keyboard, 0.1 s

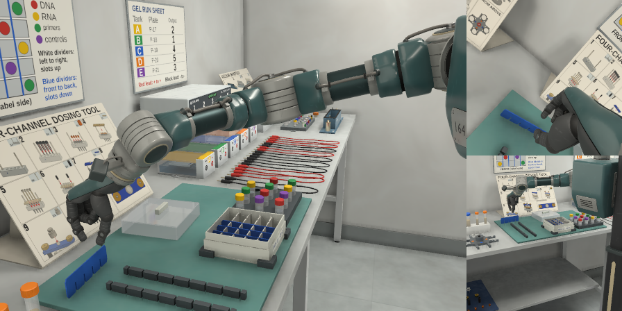R -265 345 661, -7 100 1, -95 -7 30, 11, tips 15 29 124, 15 66 125, 6 44 74, -10 41 66, -21 39 60. Camera 439, 0 28 96, 100 2 0

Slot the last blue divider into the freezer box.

> a3 f5 s1 e1 x1
